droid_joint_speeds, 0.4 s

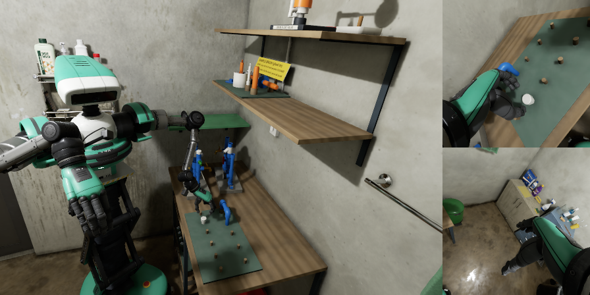R joints 92 48 -61 97 -113 93 -138, 535 -206 501, 0 0 -100, 100 0 0, 96, tips 15 -12 123, 21 106 124, 4 106 125, -13 107 122, -28 104 102. L joints 74 79 -119 123 16 -66 116, 348 359 85, 0 1 -100, -77 -63 -1, 48, tips 15 -15 124, 23 -78 125, 6 -78 125, -10 -40 66, -21 -40 59. Torso joints 392. Base. Camera 1086 -368 939, -61 68 -42, 72 69 7

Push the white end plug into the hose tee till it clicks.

[0.00, 0.00, 0.00, 0.00, 0.00, 0.00, 0.00, 0.00, 0.000, 0.000, 0.000, 0.000, 0.000, 0.000, 0.000, 0.000, 0.000, 0.000, 0.000, 0.000, 0.000, 0.000, 0.000, -0.13, -0.18, -0.01, -0.18, -0.08, 0.05, 0.16, 0.62, 0.001, -0.016, 0.000, 0.000, 0.015, 0.000, 0.000, 0.015, 0.000, 0.000, 0.000, 0.000, 0.000, 0.000, 0.000, 0.000, 0.000, 0.000, 0.000]
